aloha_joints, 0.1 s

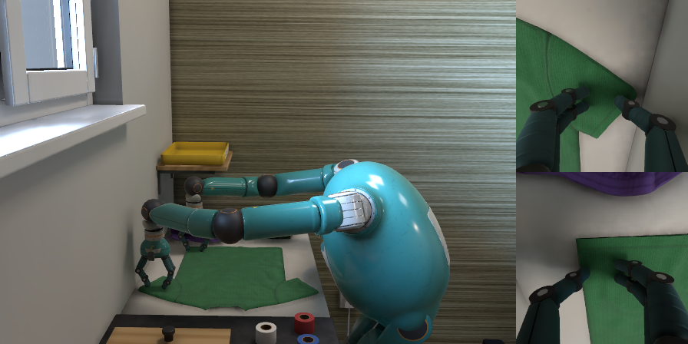R joints 97 31 -51 56 -112 97 30, 636 -90 25, 0 0 -100, -98 -21 0, 34, tips 0 -26 146, 12 25 146, -12 25 146. L joints 100 51 -68 60 -93 87 42, 648 244 28, 0 -1 -100, 98 20 0, 35, tips 0 26 145, 12 -26 147, -12 -26 147. Torso joints 399. Base. Camera 38 1616 702, 20 -96 -21, -98 -21 1
[1.738, 0.899, -1.192, 1.048, -1.621, 1.526, 0.729, 0.28, 0.000, 0.026, 0.145, 0.012, -0.026, 0.147, -0.012, -0.026, 0.147, 1.698, 0.533, -0.897, 0.986, -1.948, 1.699, 0.517, 0.27, 0.000, -0.026, 0.146, 0.012, 0.025, 0.146, -0.012, 0.025, 0.146, 0.399, 0.000, 0.000, 0.000]

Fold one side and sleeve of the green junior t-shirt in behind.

[1.738, 0.899, -1.192, 1.048, -1.621, 1.527, 0.729, 0.28, 0.000, 0.027, 0.145, 0.012, -0.026, 0.147, -0.012, -0.026, 0.147, 1.705, 0.532, -0.899, 0.958, -1.949, 1.692, 0.495, 0.27, 0.000, -0.025, 0.146, 0.012, 0.025, 0.146, -0.012, 0.025, 0.146, 0.399, 0.000, 0.000, 0.000]
